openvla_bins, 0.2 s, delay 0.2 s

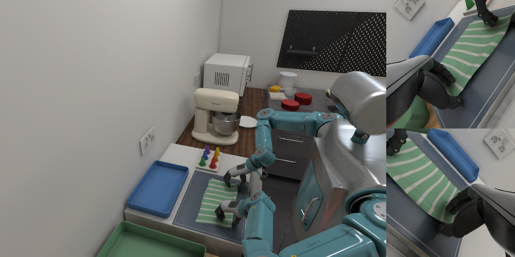R 202 282 1013, -4 86 52, -97 -15 17, 34, tips 15 22 124, 21 70 125, 4 71 125. L 144 378 849, -4 85 53, 82 33 -47, 36, tips 15 -20 125, 21 -70 126, 4 -71 125. Base. Camera 776, 2 -86 -51

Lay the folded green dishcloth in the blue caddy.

126 128 128 128 128 128 59 128 130 128 128 125 128 128 126 128 126 128 128 128 128 128 53 128 125 127 128 131 128 128 130 128 128 128 128
